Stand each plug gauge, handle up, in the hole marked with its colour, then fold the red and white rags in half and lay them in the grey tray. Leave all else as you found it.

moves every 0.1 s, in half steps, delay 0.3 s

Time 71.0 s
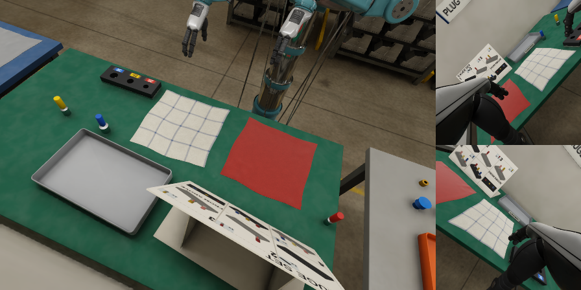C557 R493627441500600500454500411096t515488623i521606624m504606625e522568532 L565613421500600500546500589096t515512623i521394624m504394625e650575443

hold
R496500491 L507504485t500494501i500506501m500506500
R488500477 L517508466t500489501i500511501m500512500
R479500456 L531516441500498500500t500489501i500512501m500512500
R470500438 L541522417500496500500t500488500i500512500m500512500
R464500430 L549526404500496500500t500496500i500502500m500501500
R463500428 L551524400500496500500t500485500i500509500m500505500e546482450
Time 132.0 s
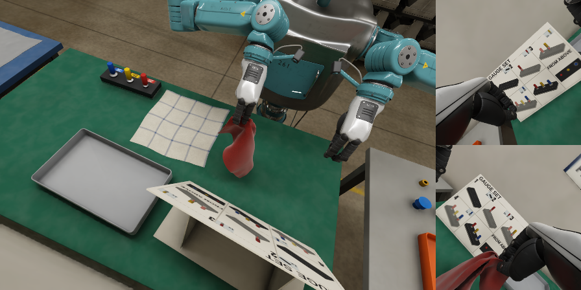C557 R527606338495599486465486408002t515530624i521544623m505549624e486584414 L579606318495599486535515592000t515456624i521446625m504449625e662580352

hold
hold
hold
hold
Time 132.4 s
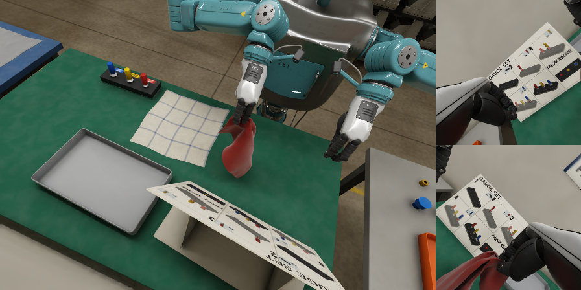C557 R527606338495599486465486408002t515530624i521544623m505549624e486584414 L579606318495599486535515592000t515456624i521446625m504449625e662580352

hold
hold
hold
hold
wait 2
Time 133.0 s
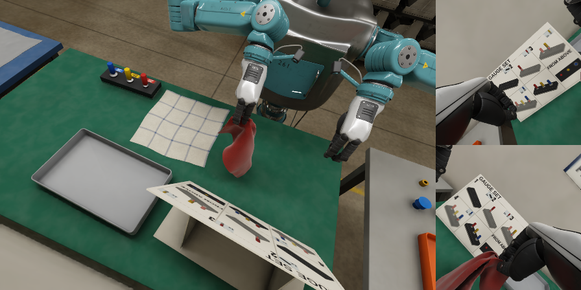C557 R527606338495599486465486408002t515530624i521544623m505549624e486584414 L579606318495599486535515592000t515456624i521446625m504449625e662580352

hold
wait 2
R504496499 L506500498
R513490498 L513500498t500504500i500497500m500495500
R527480493 L525498494t500516501i500487501m500485501
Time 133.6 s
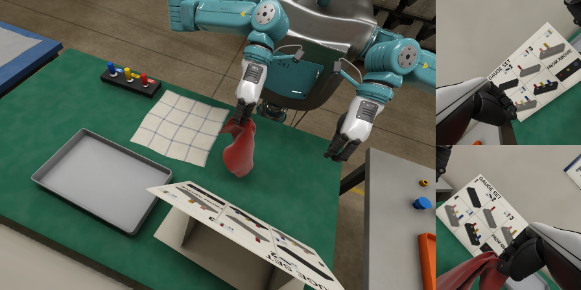C557 R527606338495599486465486408002t515530624i521544623m505549624e486584414 L579606318495599486535515592000t515456624i521446625m504449625e662580352

R540472491 L537498490502500499500t500521501i500484501m500480501
R552464487 L551498488t500520500i500484500m501486500
R566462485 L564498486502500499500m500490499
R582468481 L578496481503500500500
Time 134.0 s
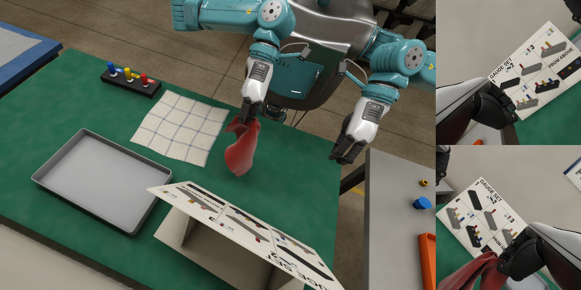C557 R531603337495599487465486407002t515530624i521544623m505549624e488583412 L583606317495599486535515592011t515465625i521438626m504440626e665581353

R594476477 L590494478504500499500
R597486477e584476467 L595496479e570510529
R595494479e583478472 L593496478e568508530
R585498481 L582494481502500499500e555508529
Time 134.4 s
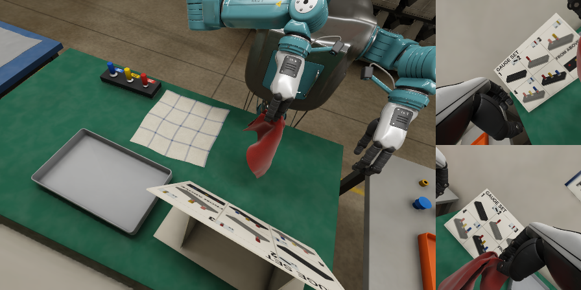C557 R544597334495599487465486407002t515530624i521544623m505549624e500577405 L595605315495599487535514593039t515480624i521426626m504427625e676583355

R573500482e571482486 L572496483503500498500
R558502485e558476495 L557496487
R545500490497500500500e543476501 L543498491
R530498493e528484502 L530498493
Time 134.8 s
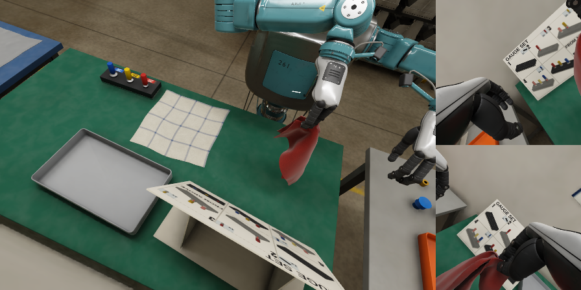C557 R566595329495599487465486407002t515530624i521544623m505549624e517573399 L616604310496599490536511593040t515481624i521426626m504426625e690586362

R518498494e518490502 L517500496
R508500497e508494501 L508500497
R500502500e498498501
R491514504e487498502
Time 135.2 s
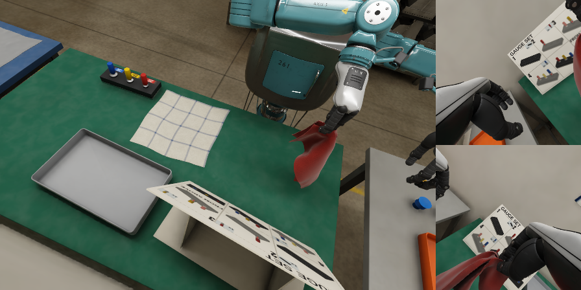C557 R574595327495599486465485408002t515530624i521544624m505549624e527569399 L625603308496599490536511593040t515481624i521426626m504426625e695587365

R482526506502500499500e473500504
R471540508506500498500
R467548512506500498500 L497500500
R462556515506500498500 L490508503502500499500
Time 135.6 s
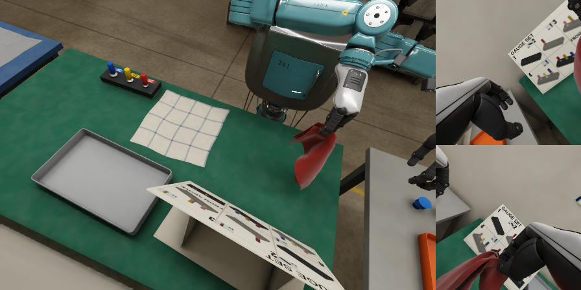C557 R574597327495599486465485408002t515530624i521544624m505549624e527568399 L626604308496599490536510593040t515481624i521426626m504426625e696587366

R459554515 L479516505
R457554516504500499500 L468524510502500499500
R457554516506500498500 L462530512504500499500
R454556515 L458534513
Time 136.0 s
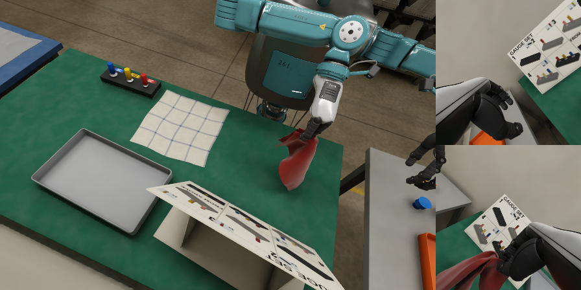C557 R566607330496599490464489407002t515530624i521544624m505549624e518572399 L624604308497600491536510593040t515481624i521426626m504426625e695587365

R453554517503500498500e447524516 L458534513
R451554518504500499500e450520519 L456532514502500499500
R451554518504500499500 L458532513503500498500
R453554517 L458530513
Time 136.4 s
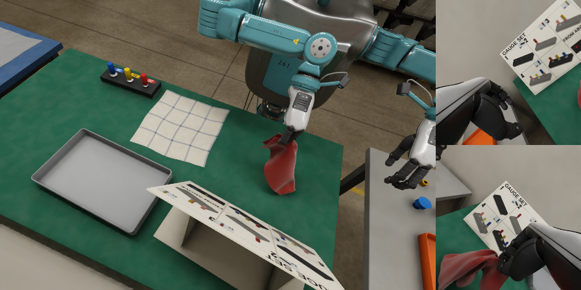C557 R557619333497600492464492407002t515531624i521545624m505549624e508578401 L616611311497600493536508593040t515481624i521426626m504426625e692588362

R452556519504500499500 L458534513504500499500
R451556518 L458534513
R453554517503500498500 L458532513502500499500
R454554518503500498500 L456532514502500499500e468498486
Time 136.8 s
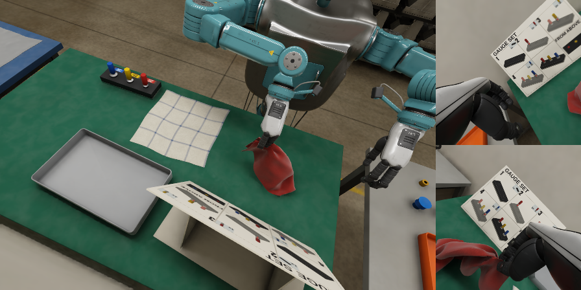C557 R547630337498600494464494407002t515531624i521545624m505549624e497583405 L607618314498600494536506593040t515481624i521426626m504426625e686589359

R451554518 L458532513504500499500e465500486
R451554518503500500500 L458532513
R451556518504500499500e468524528 L458534513502500499500
R454552515e471520528 L459532512502500499500
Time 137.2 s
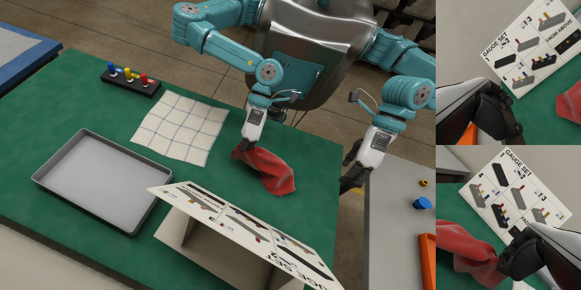C557 R537642341499600497464497407002t515531624i521545624m505549624e488590410 L598625316499600497536503593040t515481624i521426626m504426625e679590355

R457548516503500498500 L462530512
R465540513 L467524509503500500500
R475528510 L477518506
R489514505 L488510504
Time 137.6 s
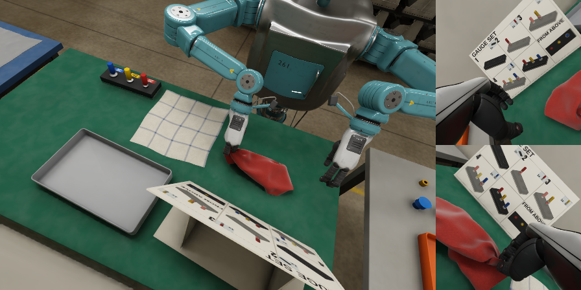C557 R528652344499600499464499407002t515531624i521545624m505549624e481595416 L590631319500600499536501593040t515481624i521426626m504426625e672592352

hold
L500500500
hold
R497496500
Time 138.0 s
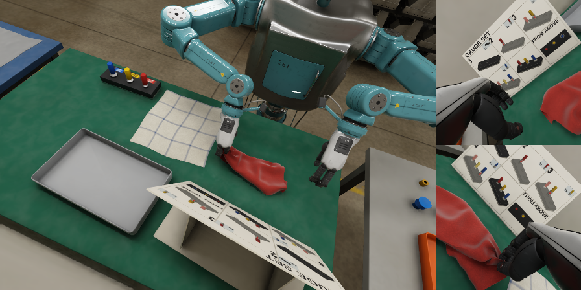C557 R522659347500600500464500407002t515531624i521545624m505549624e478599420 L585635321500600500536500593040t515481624i521426626m504426625e667594351

R490484503 L498500501
R482472506 L494500502
R474462509 L486500505
R468456510 L480502507
R459460515 L474502509
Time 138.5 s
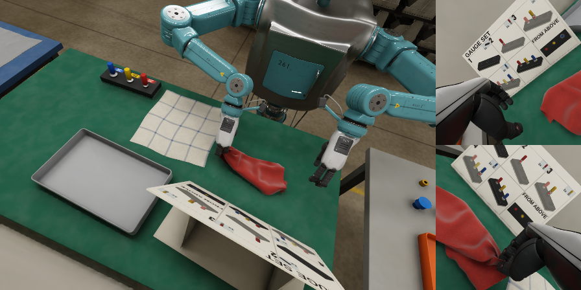C557 R522657347500600500464500407002t515531624i521545624m505549624e477598420 L585635321500600500536500593040t515481624i521426626m504426625e667594351

R454472518e478484538 L469504512
R450494519e477492541 L466504514
R450514519 L468504513
R451526518 L473502510
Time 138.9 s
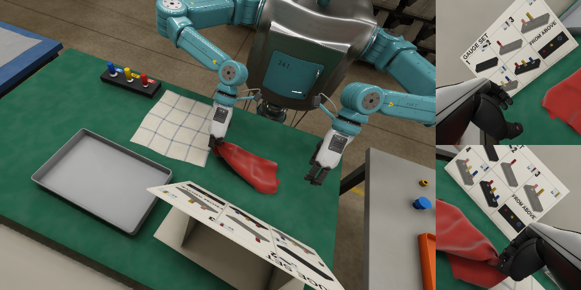C557 R515649349500600500464500407002t515531624i521545624m505549624e473595426 L581635322500600500536500593040t515481624i521426626m504426625e663594350

R456532517 L477502506
R464530516 L485502506
R474522511 L491500504
R485512506 L496500501
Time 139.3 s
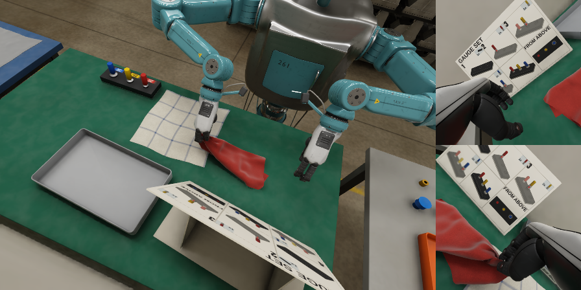C557 R504650353500600500464500407002t515531624i521545624m505549624e469595435 L574636325500600500536500593040t515481624i521426626m504426625e657594349

R494504502
L500500500
hold
L500502503t500499500i500501500
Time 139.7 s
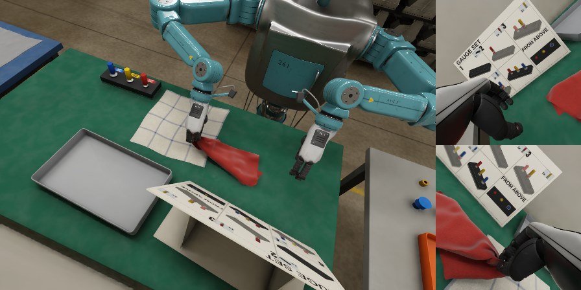C557 R498655355500600500464500407002t515531624i521545624m505549624e466598439 L572636325500600500536500593040t515481624i521426626m504426625e654594349

L489506513t500495499i500503499m500501500
L476514525500498500500t500499500i500501500e470496499
L460522541499496498500t500497500i500502500
L450528553499494498500t500501500i500499500
L445534561500494500500t500501500
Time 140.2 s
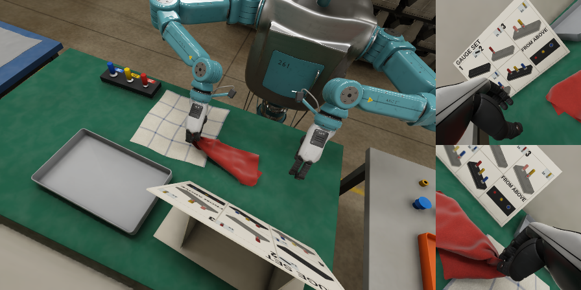C557 R498655355500600500464500407002t515531624i521545624m505549624e466598440 L571637326500600500536500593038t515479624i521427625m504426625e654594349

L444534562500494500500
L445534561500494500500
L447532557500494500500e427512515
L458524545500494500500e442506515
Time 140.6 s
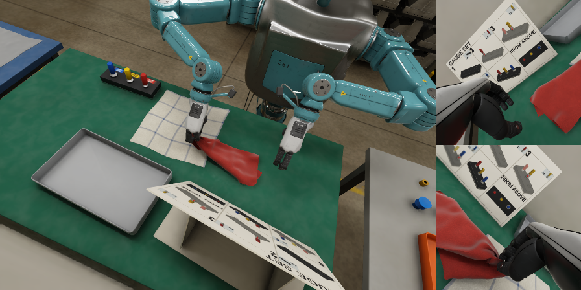C557 R498655355500600500464500407002t515531624i521545624m505549624e466598440 L561642337500600499532500595037t515478624i521427625m504427625e642595349

L472516530
L488508514
L496504505
hold
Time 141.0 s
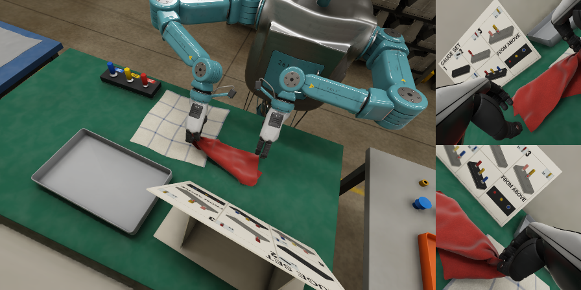C557 R498655355500600500464500407002t515531624i521545624m505549624e466598440 L550649348501600499528500596037t515479624i521427625m504427625e628598352

L500500500
L500502500
L500514500
L500532500
L500550500
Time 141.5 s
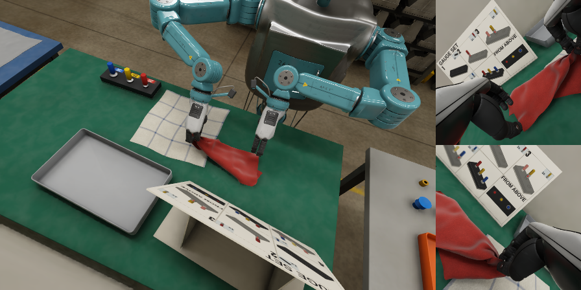C557 R498655355500600500464500407002t515531624i521545624m505549624e466598440 L549650350500600499527500596037t515479624i521427625m504427625e626599352

L500558500
L500556500
L500546500
L500532500e497512502
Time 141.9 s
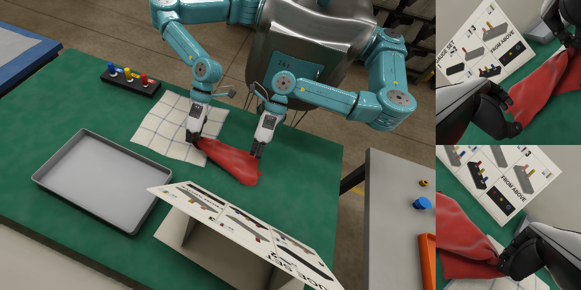C557 R498655355500600500464500407002t515531624i521545624m505549624e466598440 L549656350501600500527500596037t515479624i521427625m504427625e626603352

L500520500
hold
hold
Lm501500501
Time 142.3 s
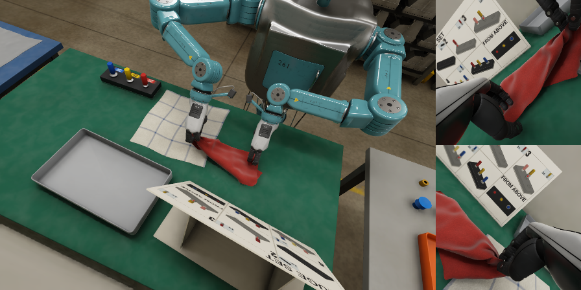C557 R498655355500600500464500407002t515531624i521545624m505549624e466598440 L549666350501600500527500596037t515479624i521427625m504427625e625608353

hold
Lt500498501i500501501m500501501
L498504501t500496500i500504500m500504500
L497502502t500495500i500504500m500504500
L497502502t500495500i500505500m500505500
Lt500496500i500505500m500504500
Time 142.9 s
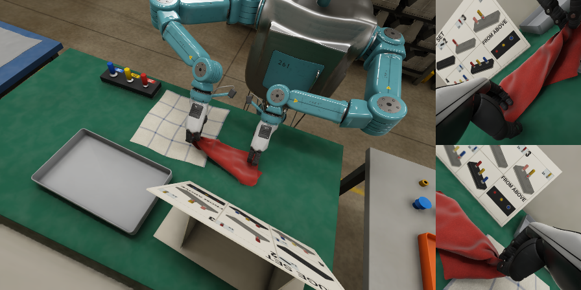C557 R498655356500600500464500407002t515531624i521545624m505549624e466598440 L549666350500600499527501596037t515479624i521427625m504428625e625608353

Lt500496500i500505500m500504500
Lt500496500i500506500m500504500
Lt500496500i500505500m500504500
Lt500496500i500506500m500504500
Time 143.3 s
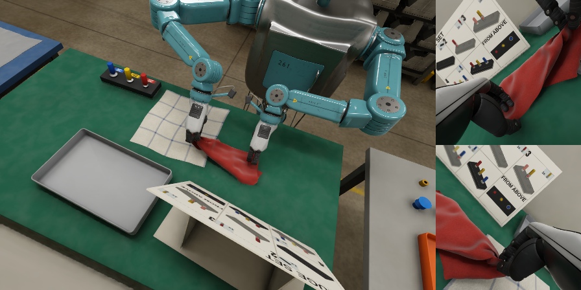C557 R498655355500600500464500407002t515531624i521545624m505549624e466598440 L548666350500600499527501596026t515473624i521432626m504432625e625608353

Lt500496500i500507499m500504500
Lt500496500i500507499m500504500
Lt500496500i500507499m500504500
Lt500495500i500505500m500504500
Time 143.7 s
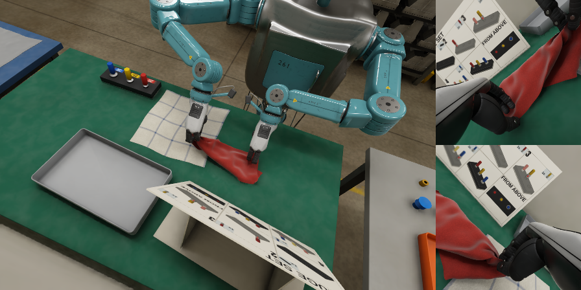C557 R498655355500600500464500407002t515531624i521545624m505549624e466598440 L548666350500600499527501596017t515469624i521437626m504437625e625608353

Lt500495500i500505500m500505500
Lt500495500i500505500m500505500
Lt500494499i500506499m500505500
Lt500497499i499507499m500505500
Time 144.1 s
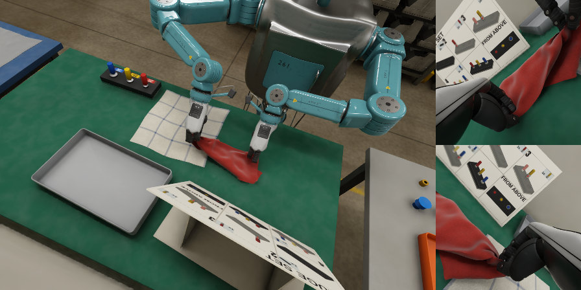C557 R498655356500600500464500407002t515531624i521545624m505549624e466598440 L548666350500600499527501596007t515464625i521444625m504441625e625608353

Li499505499m500506500
Li499502499m500506499
Lm500506499
Lt500491498i500505499m500502499
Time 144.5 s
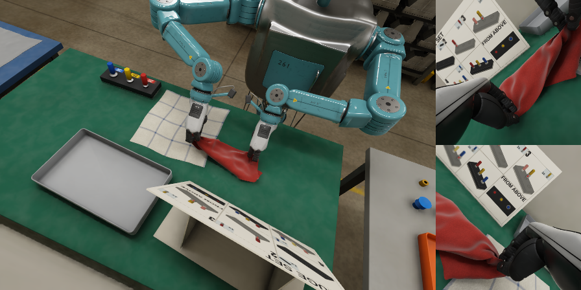C557 R498655356500600500464500407002t515531624i521545624m505549624e466598440 L548666350500600499528501596003t516464626i522447626m504446626e625608353

Lt500487496i500507497m501501498
Lt500484495i499509497m501502498
hold
hold
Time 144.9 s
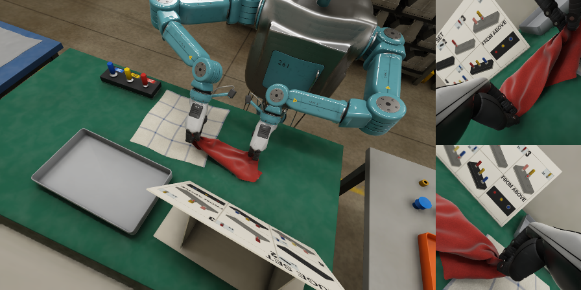C557 R498655356500600500464500407002t515531624i521545624m505549624e466598440 L548666350500600499528501596000t516465625i521449626m504451626e625608353

hold
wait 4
L503490500
L503474500
L502460499
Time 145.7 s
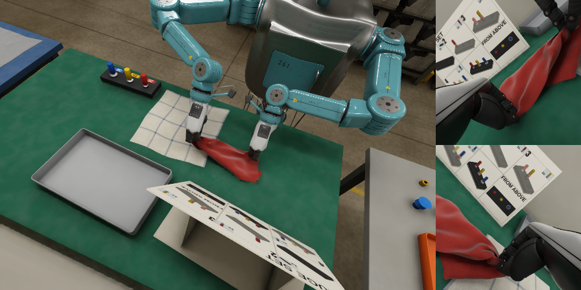C557 R498655356500600500464500407002t515531624i521545624m505549624e466598440 L548666350500600499528501596000t516463625i521449626m504450625e625608353

R500500500 L499454498
L500458500
L500468500
L500482500
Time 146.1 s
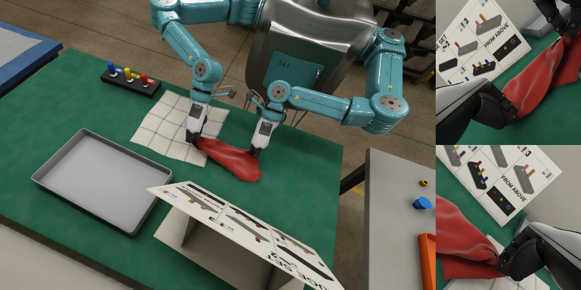C557 R498655355500600500464500407002t515531624i521545624m505549624e466598440 L548662350500600499528501596000t516463625i521450626m504449625e625606353

hold
hold
hold
R500486500 L500484497e502484499
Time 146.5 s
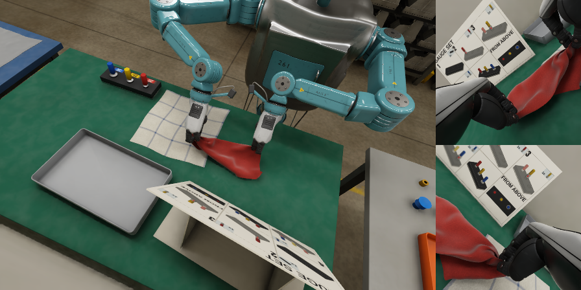C557 R498655355500600500464500407002t515531624i521545624m505549624e466598440 L548655350500600500528500596000t516463625i521450626m504449625e625602353

R500468500 L503464493e506472498
R500450500 L503444490500502500500
R500440500 L505430487500504500500
R502436499 L506426481500504500500
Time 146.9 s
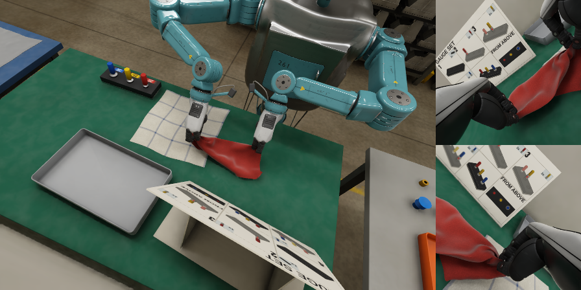C557 R498653355500600500464500407002t515531624i521545624m505549624e466598440 L548652350500600499527500596000t516463625i521450626m504449625e625601352

R504432495e505468497 L508426477500504500500
R509434489498502501500e509466489 L514432468500504500500
R516438481497504502500e514470478 L520438456498504501500
R523446471495504503500e518472470 L526452444497506502500
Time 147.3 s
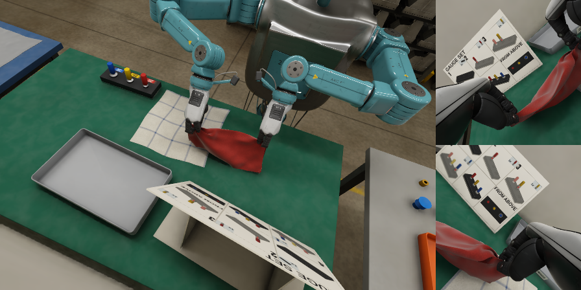C557 R499641355500600500464500407002t515531624i521545624m505549624e467593440 L549638347500600499530501595000t516463625i521450626m504449625e628594352

R529452465495502503500 L529464437494506502500
R534460458492504503500 L531472434492506503500
R539466455492504503500 L533474432492506503500
R540470452492504503500 L533476432494506502500
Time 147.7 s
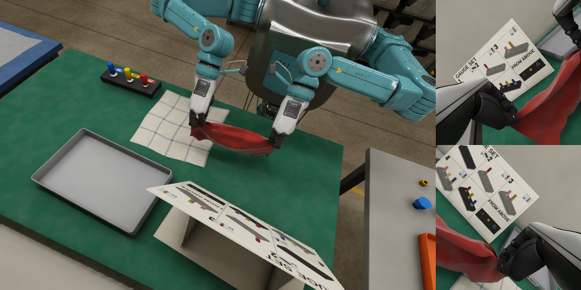C557 R502628350498600497462497407002t515531624i521545624m505549624e469586436 L554626337499600498534502594000t516463625i521450626m504449625e634588351

R541474451492504503500 L533478432494506502500e540494498
R538476453492502503500 L532478435494506502500
R536478457494502502500 L532478438494504502500
R529482465 L524482451495504503500
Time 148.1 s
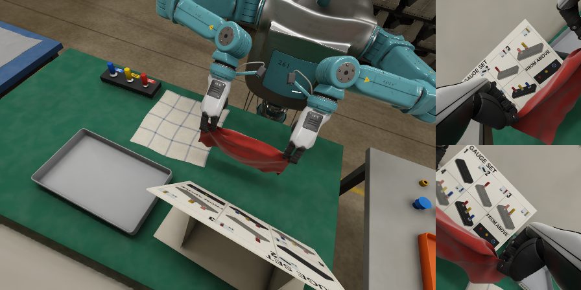C557 R510621341496600492460491409002t515531624i521545624m505549624e476582426 L561620322497600493538507592000t516463625i521450626m504449625e643587350

R521488475 L516490464
R511494487 L509496481498502501500
hold
hold
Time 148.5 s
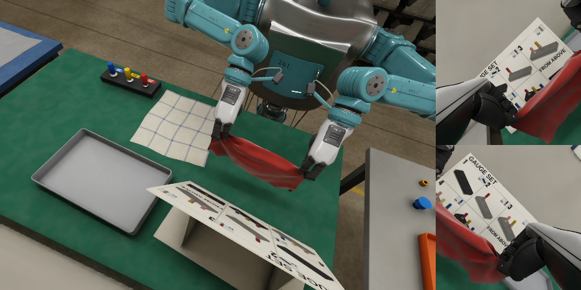C557 R517616332495599489459488410002t515531624i521545624m505549624e483580417 L566616310495599490541511591000t516463625i521450626m504449625e649587350

hold
hold
hold
hold
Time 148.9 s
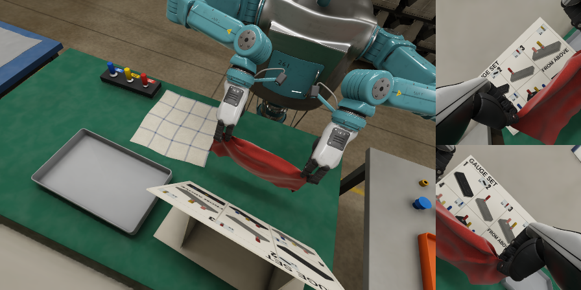C557 R518616331495599489459488410002t515531624i521545624m505549624e485580416 L567616309495599489541512590000t516463625i521450626m504449625e650587350

hold
hold
hold
R511500522e494492509 L511500522
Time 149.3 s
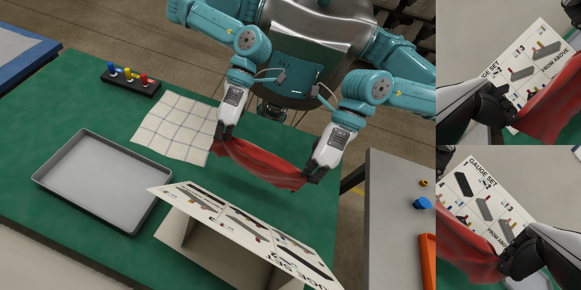C557 R518616331495599489459488410002t515531624i521545624m505549624e485580416 L567616309495599489541512590000t516463625i521450626m504449625e650587350

R521502544e489488515 L521502546
R531502564e486488522 L532502566
R535504576502500499500 L535504573502500499500
R537504579 L536504578
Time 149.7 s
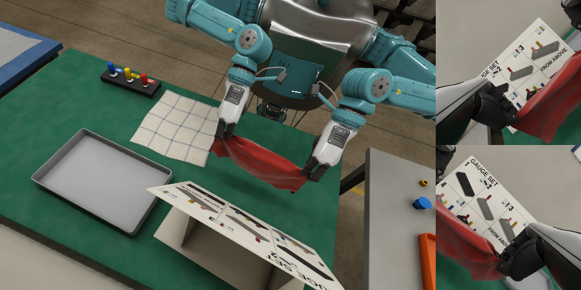C557 R519616334495599489459488410002t515531624i521545624m505549624e484579417 L569616312495599489541512590000t516463625i521450626m504449625e652587350

R537504579503500500500 L537506579e535490507
R539504578503500500500 L540506580
R540504580 L540504580503500498500
R537504579e503484508 L537506579
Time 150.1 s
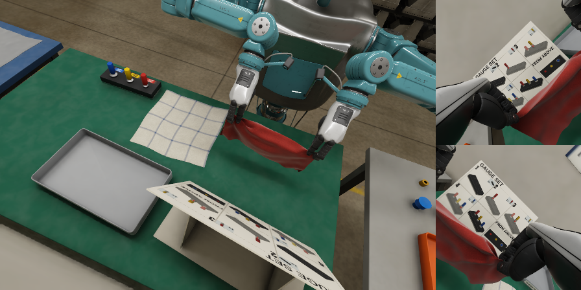C557 R526617348496599489459488410002t515531624i521545624m505549624e481577422 L575617325495599489541512590000t516463625i521450626m504449625e660587350

R533510574504500499500e505480507 L535510573
R524530551506500498500e504502495 L526530553503500498500
R515550524e502520486 L512550523505500497500
R497560492506500498500e495532486 L496562491508500497500
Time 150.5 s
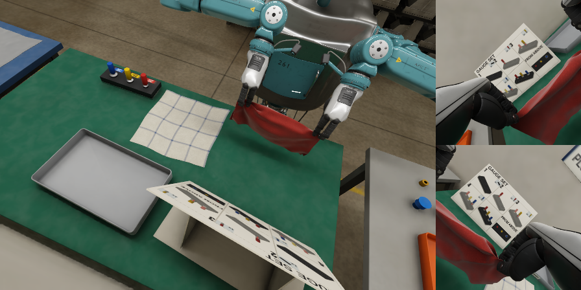C557 R535618366495599489459488409002t515531624i521545624m505549624e480575424 L584618344495599490541511590000t516463625i521450626m504449625e666586352

R485560469506500498500e495534489 L485560469506500498500e502520496
R481556457505500497500 L480556458503500498500e491530494
R479554454 L479552454503500498500e485534493
R477552450502500499500 L478552452
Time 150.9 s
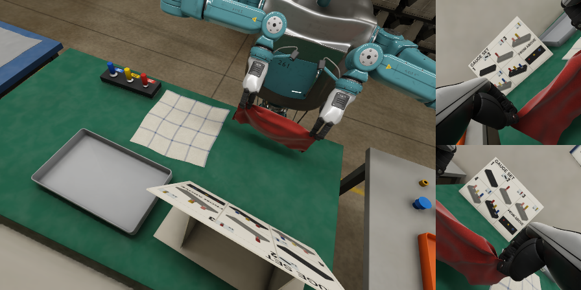C557 R536629370496600493459492409002t515531624i521545624m505549624e480578422 L586629347497600493541507591000t516463625i521450626m504449625e668589351

R477550450502500499500 L480552451503500500500
R478550452502500499500 L478552452503500500500
R478552452503500498500 L478552452502500499500
R478552452 L478552452503500498500
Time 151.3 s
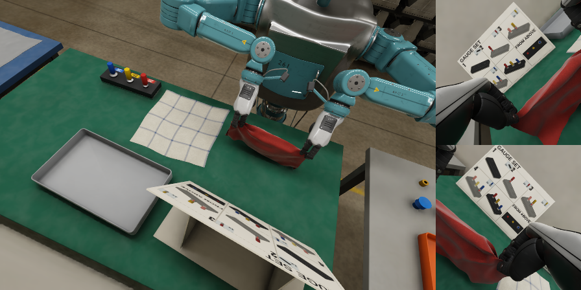C557 R532640360498600496459495409002t515531624i521545624m505549624e479585420 L581640337498600496541505591000t516463625i521450626m504449625e665595350

R478552452502500499500e508522487 L478552452
R478552452502500499500 L480552451503500500500
R479550454502500499500 L481550452502500499500
R483544458502500499500 L481542457
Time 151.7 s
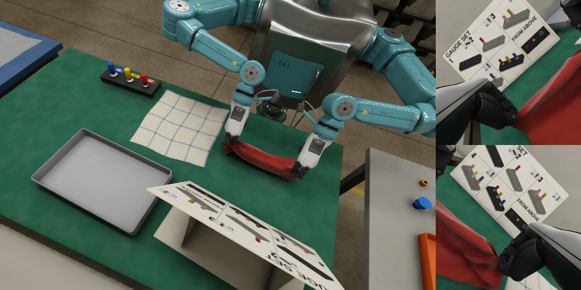C557 R527651349499600499459498409002t515531624i521545624m505549624e480592418 L576651327500600499541501591000t516463625i521450626m504449625e661602349

R483534463 L482532464500500500500
R485524469 L485524469e482506498
R489518474 L489518474
R494510485 L494510485
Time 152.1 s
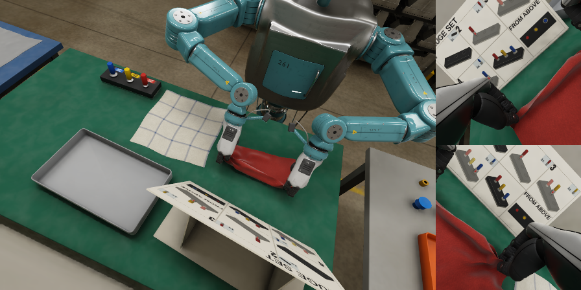C557 R523661340500600500459500409002t515531624i521545624m505549624e483597414 L572661318501600500541500591000t516463625i521450626m504449625e656607349

hold
L500500500
R500500500
hold
